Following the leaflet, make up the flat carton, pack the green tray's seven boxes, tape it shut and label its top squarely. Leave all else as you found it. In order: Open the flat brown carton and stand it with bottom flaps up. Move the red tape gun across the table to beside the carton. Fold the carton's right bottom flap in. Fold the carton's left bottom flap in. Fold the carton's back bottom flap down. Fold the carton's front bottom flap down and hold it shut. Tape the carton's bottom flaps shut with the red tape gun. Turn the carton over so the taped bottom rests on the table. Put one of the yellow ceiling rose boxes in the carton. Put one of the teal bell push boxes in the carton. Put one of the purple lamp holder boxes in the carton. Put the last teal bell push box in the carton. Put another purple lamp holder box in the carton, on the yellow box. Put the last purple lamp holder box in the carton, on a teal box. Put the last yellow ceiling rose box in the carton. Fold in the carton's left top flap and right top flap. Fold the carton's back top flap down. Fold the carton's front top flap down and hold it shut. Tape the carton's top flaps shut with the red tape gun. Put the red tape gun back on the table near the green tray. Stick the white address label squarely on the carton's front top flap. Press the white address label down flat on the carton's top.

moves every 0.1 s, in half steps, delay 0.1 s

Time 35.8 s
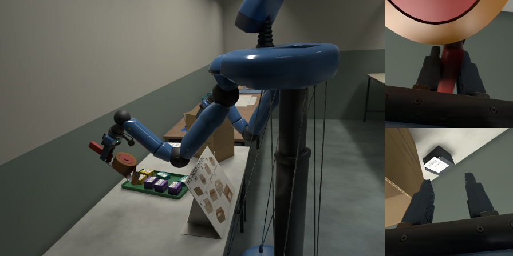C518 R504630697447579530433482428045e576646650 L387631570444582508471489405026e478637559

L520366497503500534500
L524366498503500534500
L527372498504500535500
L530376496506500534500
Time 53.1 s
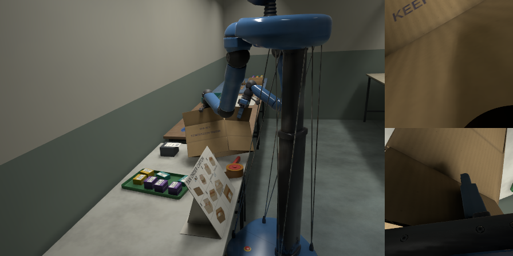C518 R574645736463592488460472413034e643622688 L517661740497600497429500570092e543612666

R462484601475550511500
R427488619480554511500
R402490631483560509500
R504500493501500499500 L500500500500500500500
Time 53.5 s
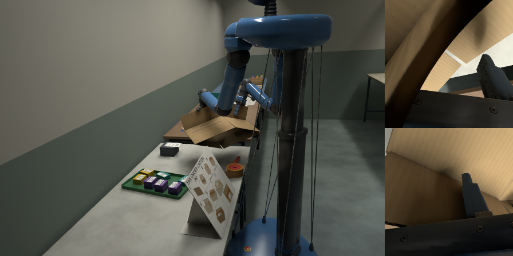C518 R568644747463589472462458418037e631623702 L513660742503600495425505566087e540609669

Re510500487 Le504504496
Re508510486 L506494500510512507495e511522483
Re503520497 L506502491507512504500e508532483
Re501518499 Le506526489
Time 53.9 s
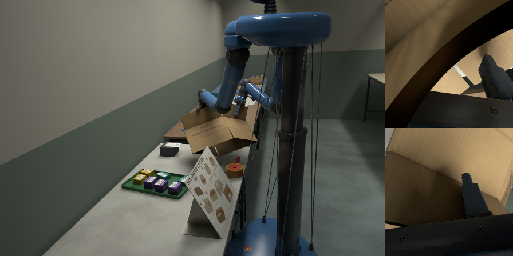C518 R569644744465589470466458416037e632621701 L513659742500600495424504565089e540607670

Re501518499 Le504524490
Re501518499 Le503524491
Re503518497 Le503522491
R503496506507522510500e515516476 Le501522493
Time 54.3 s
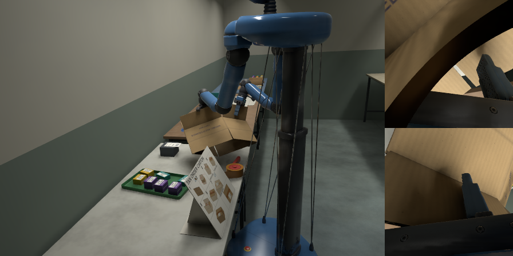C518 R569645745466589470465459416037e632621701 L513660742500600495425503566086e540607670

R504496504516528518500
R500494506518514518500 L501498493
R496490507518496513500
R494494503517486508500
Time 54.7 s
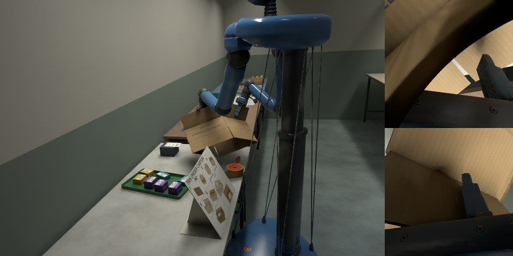C518 R569644744457588481470466411036e636623695 L514659742500600495425503566086e540609670

R493496501518480507500
R493496501517478506500
R496494499517476506500
R497494497517476506500
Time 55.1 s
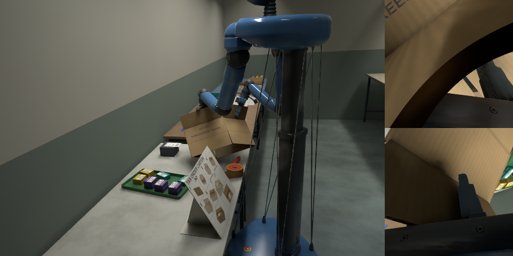C518 R568644743458589482492477403026e636623694 L513660742500600496426503567087e540609669

R497496497518476504500
R496498499518474504500 L501482499
R494498500516474504500 L500464500
R494496500516474504500 L500454500
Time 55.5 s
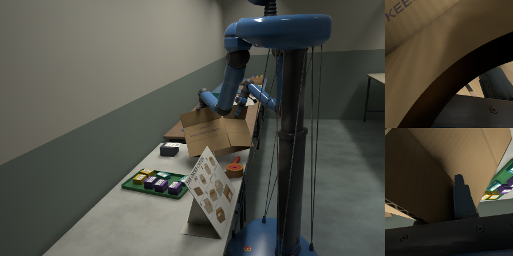C518 R567643742459589483516489402016e637623695 L513656742500600496426502567087e540609669

R496496499517474503500 L500454500
R497496497517472503500 L500448500509500503500
R497496497517472503500 L500440500518500507500
R499498499513484501500 L501432499526502508500
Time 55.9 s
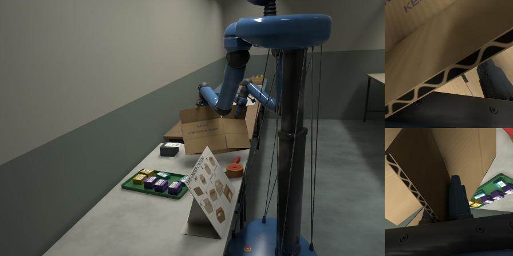C518 R566643741460590484539501408008e637623695 L513645742497600504426495567087e541610668

R500498500506496500500 L501424499530502510500
L500420500530500510500
L500420503528500511500
L500420503527502510500
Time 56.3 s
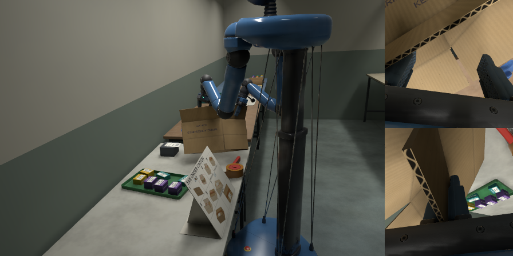C518 R566643741461591485541503409007e637623695 L513628743489596526427474563087e543613663

R499498501 L501424501526502508500
L500448500516500504500
L500480500504500501500
L499496501
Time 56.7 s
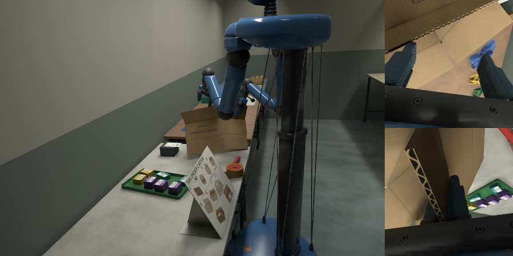C518 R566643741460591485541503409007e637623695 L513617743486591538429464560087e543614662

hold
hold
hold
L487496499504476493463
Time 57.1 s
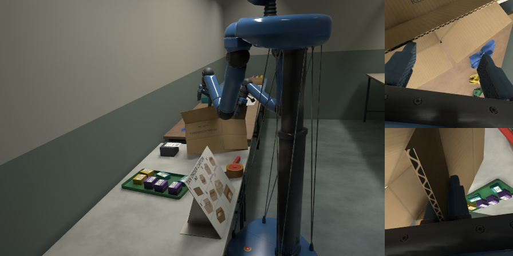C518 R566643741460591485540503409007e637623695 L513617743486592538429464560087e543614662

L473492499508452483500
L466490500510444479500
L467492502508442480500
L467496502507442479500
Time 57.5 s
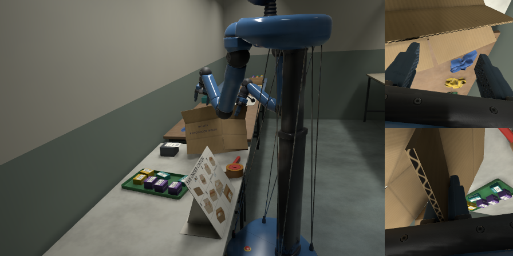C518 R566643741460591485540503409007e637623695 L507616743484591537407473525065e540612664

L466498500506444477500
L463504500506444477500
L460508500504444476500
L460510500503444475500
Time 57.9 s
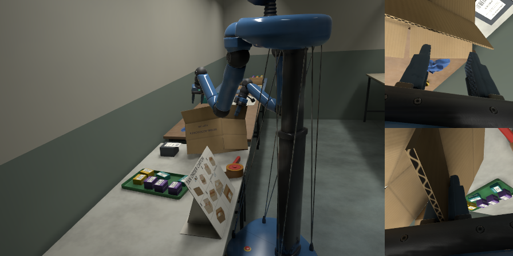C518 R566643741460590485540503409007e637623695 L499616743485593534402491482050e536610666

L460512500501444476500
L462512502500442477500
L462512502501442476500
L463512500501444476500
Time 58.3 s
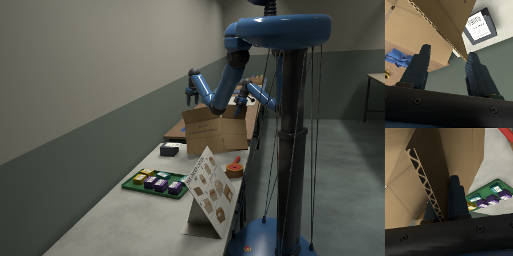C518 R566643741460590485540503409007e637623695 L490619744489595528419508442050e530607669

L466514500503444477500
L473514502504442479500
L483518500504444479500
L494522500503452483500
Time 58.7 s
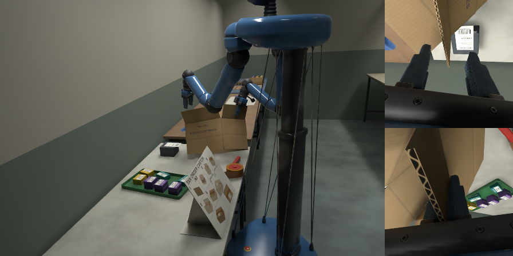C518 R566643741460591485540503409007e637623695 L484623744494596527453521414050e526605670

L504528504503462486500
L511538506501478493500
L514546506501494499500
L516550507
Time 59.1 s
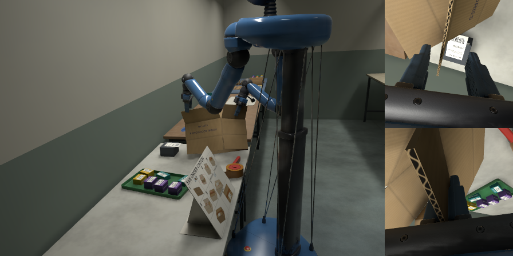C518 R566643741460590485540503409007e637623695 L486631745495596527471524407050e528607668

L514544508500500500460
L509528506500500500460
L503508503500500500460
hold
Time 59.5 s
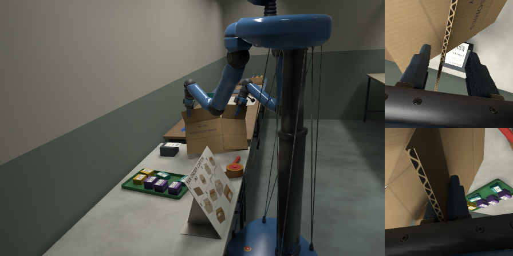C518 R566643741460590485540503409007e637623695 L488638746495596527471524407045e530608667

L500498500500502500460
L501500499501502501469
L500500497
hold
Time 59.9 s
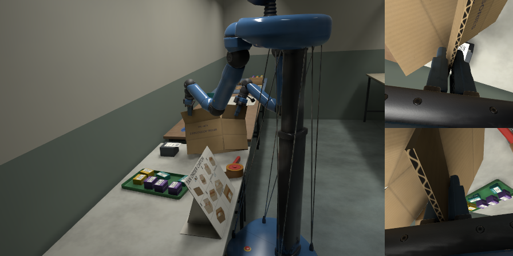C518 R566643741460591485541503409007e637623695 L488637746495596527470524408008e530608666

hold
hold
L500498500500500500500
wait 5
L500496500
hold
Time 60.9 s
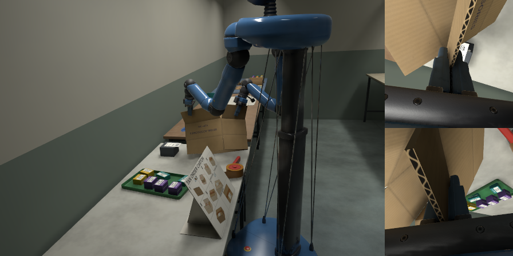C518 R566643741460591485541503409007e637623695 L488637746494596527471524407007e530608666

hold
hold
R493494490506498503500 L499488499489506506500
R484488482513494504500 L496478499479512513500
R477488477516490504500 L497476500472514517500
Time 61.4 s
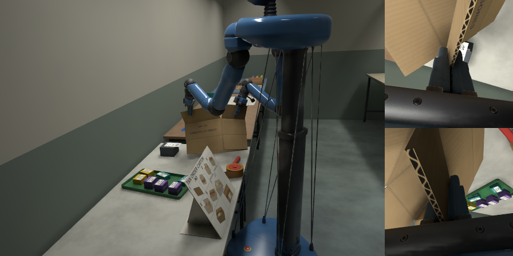C518 R565642740459590488542507409007e638623694 L487635746492597522467518407007e530606670

R476494473517488506500 L499482499468516521500
R473504468521486504500 L503492497462518527500
R470514462524484504500 L507504493458518531500
R470522459525482503500 L511516489456516536500
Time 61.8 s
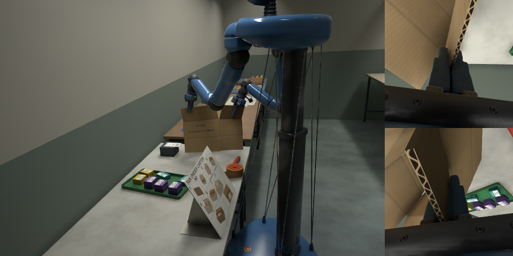C518 R559642734457590497550521416007e644622692 L487633746475597499454487412007e533601678

R473526459524484501500 L513526484458514537500
R474526463523484500500 L513530484462512536500
R477524469521486498500 L511530486466508531500
R479522473518488498500 L510528487472506528500
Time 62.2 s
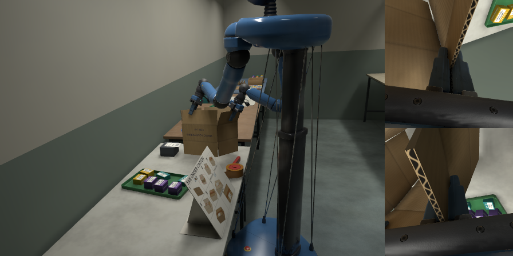C518 R553648725456590507560535428007e649622694 L489638743450583476453451427007e541601681

R483518477516490499500 L510524487479504524500
R487510482507490499500 L510512487494506509500
R487502485501488499500 L511500486511510494500
R486498483501484499500 L511494480520514486500
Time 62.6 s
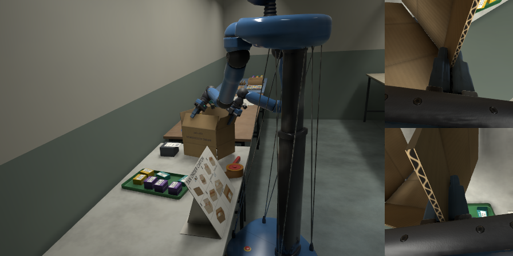C518 R550651721456589511566540437007e649622696 L491642741439575473455439435007e544605677

R482498482501482499500 L513492476523516483500
R479500479500482500500 L514492477527520479500
R476500479500480500500 L514492477528522474500
R472498480500478500500 L514492477528524472500
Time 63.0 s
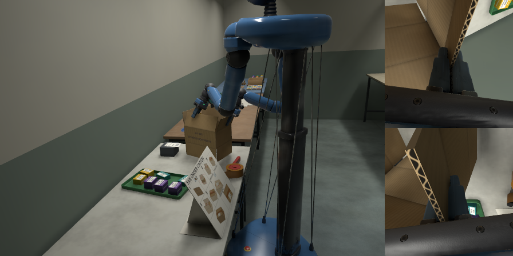C518 R545651716456590504575540447007e645623697 L493641736450586497437461433007e544613663

R469498480499476499500 L514494477528526469500
R469498480499476499500 L513496479525526469500
R469500483500478500500 L510498482524524467500
R472500486500480500500 L508500486520522469500
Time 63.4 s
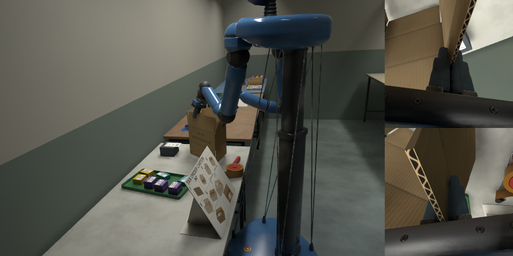C518 R539651712457590495585538463007e637623699 L496639732473593523419491442007e543618651

R474498489500482500500 L508502489515520473500
R477498492499486501500 L508502491513518476500
R483498494499490501500 L506502494510514479500
R494498500500502500500 L497502497504502490500
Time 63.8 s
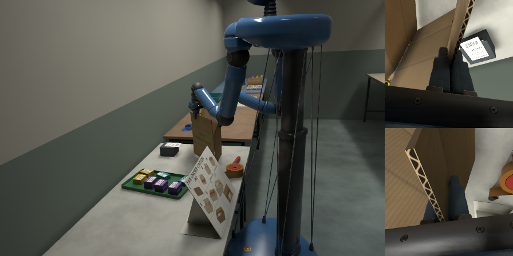C518 R534652709459591489589537474007e632624700 L497639730495593537412513454007e540619648

R509498506500516500500 L489502500497492500500
R521500513499532499500 L473504504493480507500
R531502517499544496500 L460504509490472513500
R533502521497548494500 L459504513487468516500
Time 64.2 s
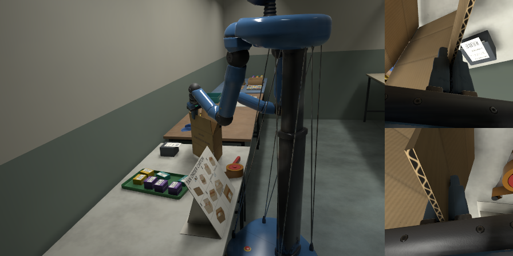C518 R536652711459591495585535460007e636623700 L493640730490593534416511446007e539618650

R530504521497548494500 L460504517487468516500
R523502520497538494500 L469504514490474513500
R514502514497528497500 L479502510493482507500
R507500507 L489500506496490504500
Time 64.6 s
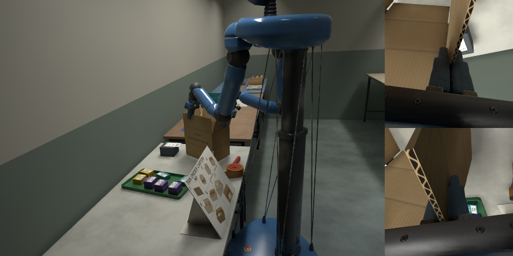C518 R542653714463593504570531436007e639623699 L486641733475594524428499430007e538615656

R503498503501506499500
R501498501
hold
L500502500
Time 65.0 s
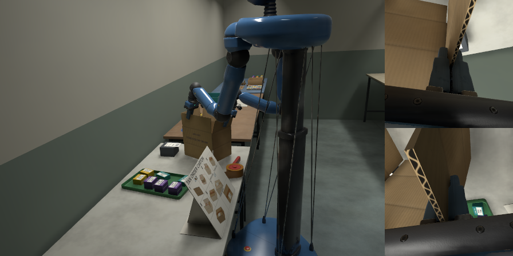C518 R543653715463593506568531433007e639623699 L485641734474594522430497428007e537615657

R500506500 L500510500
R499512501 L501516501
R500514500 L501516499
R500510500 L501512499500500500540
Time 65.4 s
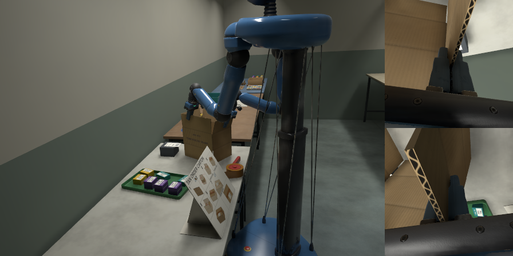C518 R543655715464593506568531433007e640623699 L485643734474594522430497428007e538615656

R500504500 L501506499500500500540
L501506499500500500540
L500506500500498500540
L499504501500498500538
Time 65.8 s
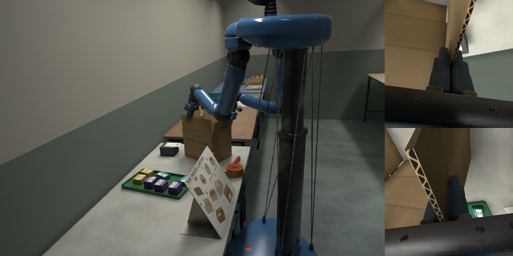C518 R543656715463593506567531433007e640623699 L485644734474594522430497428019e538616656

hold
hold
hold
L501492499
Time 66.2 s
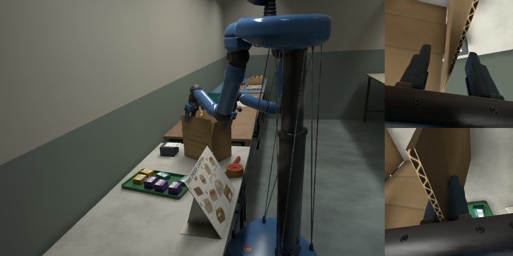C518 R543656715463593506567531433007e640623699 L485645734474594522431497428050e538615656

L500466500
L499440501499502501500
L500436506497508500500
L500446514496518499500
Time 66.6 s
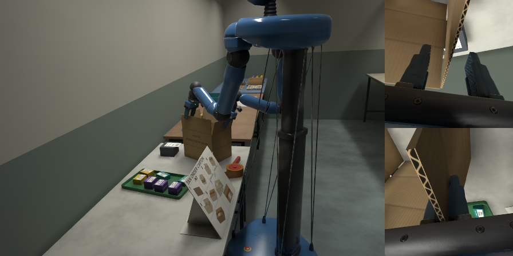C518 R543656715463593506567531433007e640623699 L485636734473594522430496429050e536614659

L499466527493532499500
L499484535489544497500
L499496541486552497500
L497500542486556497500
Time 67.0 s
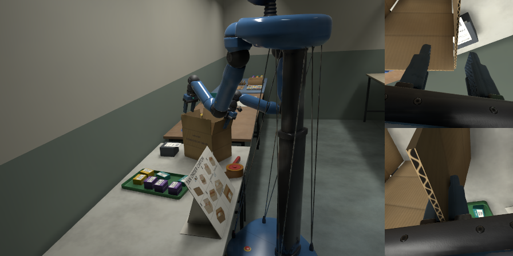C518 R543656715463593506567531433007e640623699 L485630740481596521413494450050e531608667

L499500544486558497500
L497500542486558497500
L497500542486556497500
L499500541486556497500
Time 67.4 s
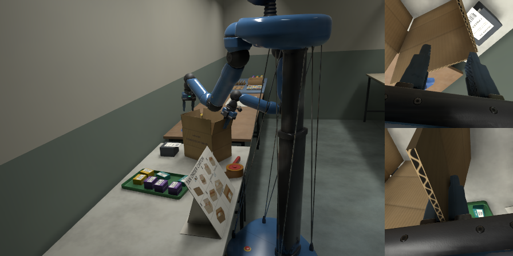C518 R543656715463593506567531433007e640623699 L484630750491598516401492493050e526599677

L499500541487558499500
L497500540489558497500
L497502531487556496500
L497506523486556497500
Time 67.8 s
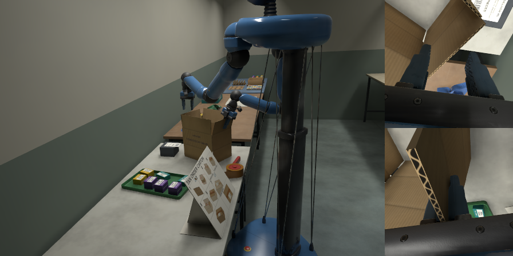C518 R543656715463593506567531433007e640623699 L484630759499600508407496537050e522587687

L500512511487558499500
L501514501487554499500
L500510497493532499500
hold
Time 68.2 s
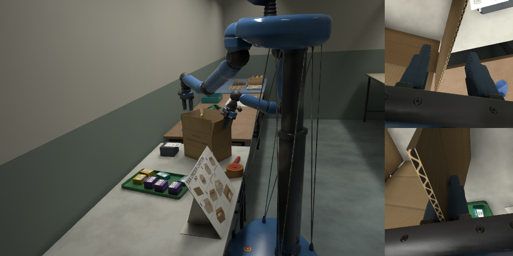C518 R543656715463593506567531433007e640623699 L484633761502600497429503570050e520579692

L500498500500502500500
L500498500
hold
L501504499
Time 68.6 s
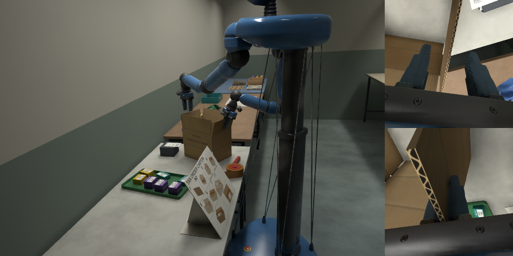C518 R543656715463593506567531433007e640623699 L484633761502600497430504572050e520579692

L501522499500498500500
L501542499499498499500
L501552499499498499500
L503548500499498499500
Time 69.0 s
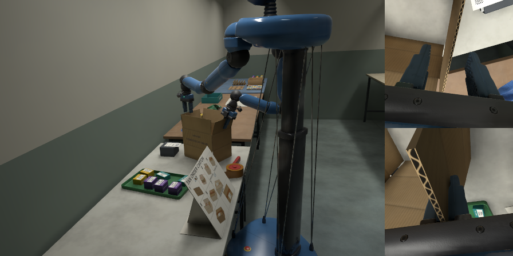C518 R543656715463593506567531433007e640623699 L484639761503600496430505571050e520579692

L503530500
hold
hold
L499500499500498500460
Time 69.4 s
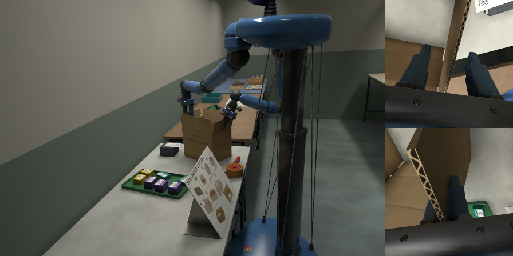C518 R543656715463593506567531433007e640623699 L484645761504600496429505570050e520578693

L499500499500498500460
L500498500500500500460
hold
L500500500500500500464
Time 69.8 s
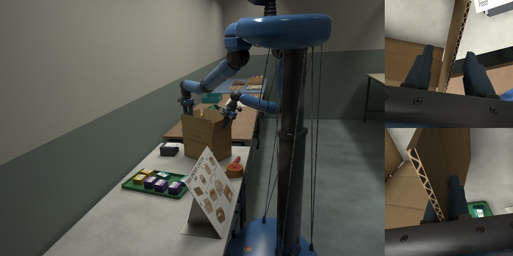C518 R543656715463593506567531433007e640623699 L484645761504600496429505570029e519578693

L500500500
hold
hold
hold
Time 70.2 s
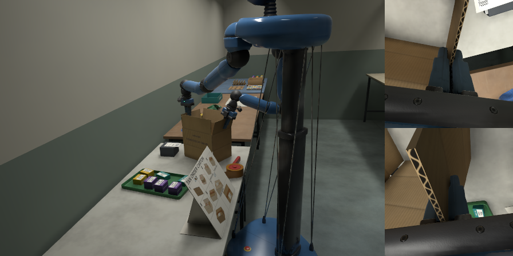C518 R543656715463593506567531433007e640623699 L484645761504600496429506570007e519578693

hold
R506496506 L506496506
R513494513 L513494513
R516498515 L516496515
R514504514500500500529 L514502514
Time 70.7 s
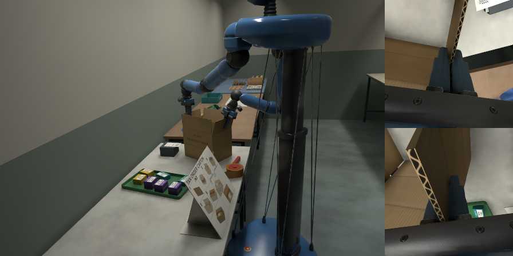C518 R544655717463593506567531433007e642623698 L486645763504600496429505570007e520576695

R509504508 L509502508
hold
hold
hold
